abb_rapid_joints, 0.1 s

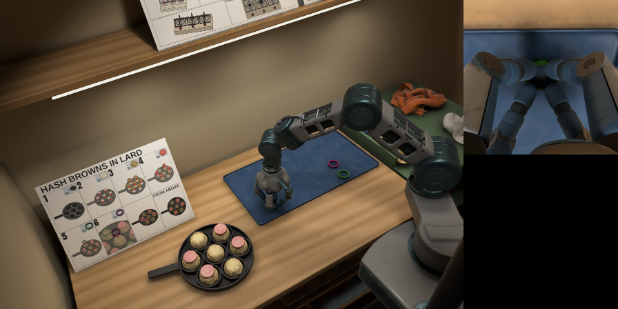R joints 32 -77 45 86 0 49 0, 518 233 30, 0 0 -100, 71 71 0, 21, tips 0 -20 158, 20 0 158, 0 20 158, -20 0 158. Torso joints 578. Base. Camera -227 685 1024, 69 -30 -66, -47 -88 -9
MoveAbsJ [32.2,-77.3,45.0,85.5,-0.3,49.5,0.2], vmax, fine, tool0;
g_MoveTo 20.6;
Set_thumb [0.0,-19.8,157.6];
Set_index [20.3,0.0,158.1];
Set_middle [0.0,19.8,157.7];
Set_ring [-20.1,0.0,157.7];
Set_torso [578.4];
Set_base [0.0,0.0,0.0];

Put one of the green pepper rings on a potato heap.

MoveAbsJ [32.1,-77.3,44.1,85.6,-0.2,50.3,0.2], vmax, fine, tool0;
g_MoveTo 5.6;
Set_thumb [0.0,-14.2,155.4];
Set_index [11.5,0.0,154.5];
Set_middle [0.0,12.0,153.9];
Set_ring [-12.1,0.0,154.3];
